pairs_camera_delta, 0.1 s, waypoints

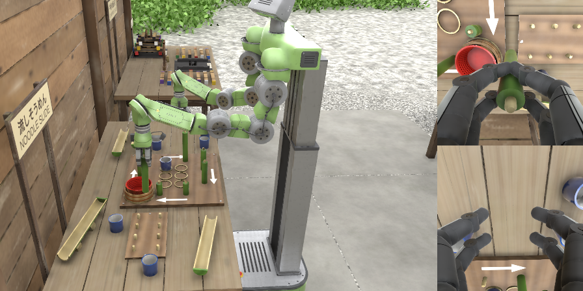R -222 -141 2289, -3 88 47, 100 -1 8, 51, tips 19 -33 147, 18 34 146, -18 34 146, -18 -34 147. L -303 74 1650, -3 89 46, 6 46 -88, 0, tips 20 5 145, 18 -5 146, -18 -4 144, -18 5 145. Base. Camera 1086, 3 -88 -47

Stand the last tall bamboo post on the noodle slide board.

R: position x=+0 y=+0 z=-1 rotation rx=+0.0 ry=+0.8 rz=+0.1 grip=+1 index index_x=+0 index_y=+1 index_z=+0 middle middle_x=+0 middle_y=+0 middle_z=+0 ring ring_x=+0 ring_y=+0 ring_z=+0 | L: position x=+6 y=-53 z=+91 rotation rx=+0.3 ry=-1.2 rz=-0.9 thumb thumb_x=-1 thumb_y=-27 thumb_z=-18 index index_x=+0 index_y=+41 index_z=-32 middle middle_x=+0 middle_y=+36 middle_z=-27 ring ring_x=+0 ring_y=-38 ring_z=-28 | base forward=+0 left=+0 turn_left=+0.0
